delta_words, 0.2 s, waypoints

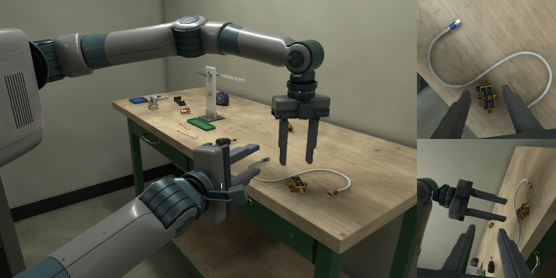R 87 281 603, 59 8 80, 5 99 -13, 40. L 221 347 748, 2 100 2, 100 -2 6, 57. Camera 417, -1 36 93, 100 2 0

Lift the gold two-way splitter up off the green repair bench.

R right 0 L down 15 near 1 tipnear 1 ccw 1 close 6
